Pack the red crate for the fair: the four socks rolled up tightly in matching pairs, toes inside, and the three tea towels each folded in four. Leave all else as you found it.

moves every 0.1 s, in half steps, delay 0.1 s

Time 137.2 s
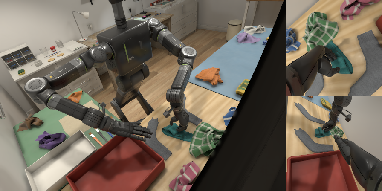C540 R450667367506600500600494506028t556604574i526641600m504653602r483645597l460623585e357598397 L507692397462589526426454550029t515475625i521431625m504431625r487431622l472429609e539625470

L494492506480500472500t500507500i500493500m500494500r500494500l500493500
L494494506480500472500t500501500i500499500m500499500r500499499l500499500e494512499
L494494506483500471500t500506500i500494500m500493500r500494499l500494500e490526505
L494494506483500471500t500501500i500499500m500499500r500499500l500499500e485530502
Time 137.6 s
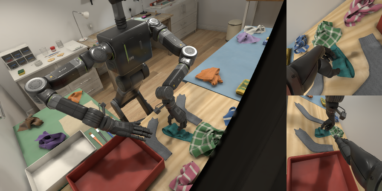C540 R450667367506600500600494506028t556604574i526641600m504653602r483645597l460623585e357598397 L507691398482598512419479555038t515480625i521426625m504427625r487426622l472424609e540625471

L494492506481500470500t500507500i500493500m500493500r500493500l500493500e482528503
L494494506480500472500t500507500i500494500m500494500r500494500l500494500e482528503
L495496504487500483500e486518501
hold
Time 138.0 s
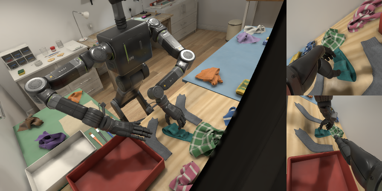C540 R450667367506600500600494506028t556604574i526641600m504653602r483645597l460623585e357598397 L506690398503600498417503556052t515486625i521420626m504420625r487419621l472417610e537632472

hold
hold
L501508503501502503500
L499518502504504505500e494518506
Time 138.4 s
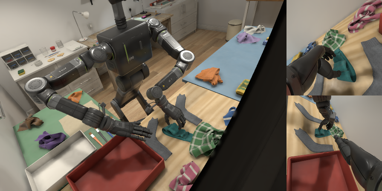C540 R450667367506600500600494506028t556604574i526641600m504653602r483645597l460623585e357598397 L506690398503600497417504556055t515488625i521418625m504418625r487418621l472416610e537633472

L501524503504504505500
L499524502503504507500
L499522502503504507500
L498522503504506505500i500499500r500499500
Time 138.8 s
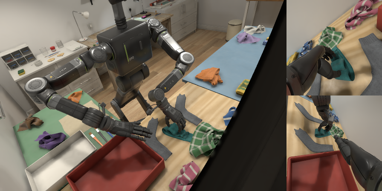C540 R450667367506600500600494506028t556604574i526641600m504653602r483645597l460623585e357599397 L506695398499600500419499559055t515488625i521418625m504418625r487418621l472416610e536636474

L498524503504506505500
L499522502504504505500t500498500i500502500m500502500r500502500l500502500
L501512503t500494500m500501500r500506500l500506500
Lt500498500i500502500m500502500r500502500l500501500
